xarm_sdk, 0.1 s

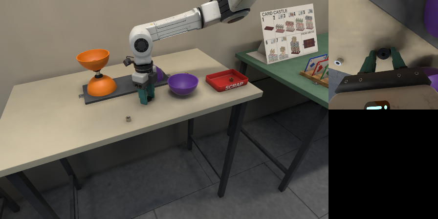R 665 178 15, 0 0 -100, 64 -77 0, 44. Base. Camera 20 346 461, 74 -27 -61, -38 -93 -5
arm.set_servo_cartesian([665.0, 178.0, 14.7, -180.0, 0.2, 39.6])
arm.set_gripper_position(394)
base.move(0.0, 0.0, 0.0)

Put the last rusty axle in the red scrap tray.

arm.set_servo_cartesian([667.9, 176.7, 40.6, -179.9, 0.0, 39.7])
arm.set_gripper_position(286)
